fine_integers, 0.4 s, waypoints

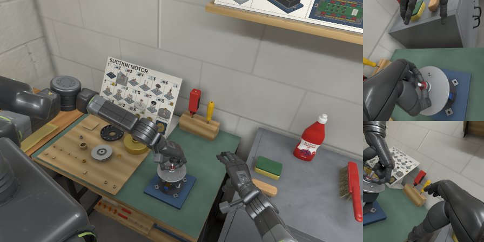R 554 -190 152, 34 55 -76, 50 58 64, 96, tips 15 -12 123, 21 106 124, 4 106 125, -13 107 122, -28 104 102. L 478 -20 107, -5 1 -100, -84 55 5, 7, tips 17 -31 107, 18 -62 108, 6 -44 63, -10 -42 56, -22 -42 51. Base. Camera -24 -387 868, 63 43 -64, 61 -79 7
55374,-18966,15210,9329,26566,10110,9600,1495,-1206,12306,2109,10567,12423,397,10635,12532,-1252,10671,12162,-2814,10438,10222,47807,-1998,10693,14759,-27325,-502,748,1725,-3065,10679,1783,-6190,10778,621,-4435,6268,-1044,-4187,5612,-2201,-4204,5103,0,0,0

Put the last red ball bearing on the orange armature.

55364,-18981,15220,9325,26565,10105,9600,1492,-1200,12307,2112,10562,12425,393,10631,12533,-1256,10666,12164,-2816,10434,10224,47816,-1995,10614,14788,-27397,-479,478,1725,-3115,10629,1833,-6040,10728,659,-4387,6293,-1065,-4207,5602,-2159,-4204,5085,-9,5,5
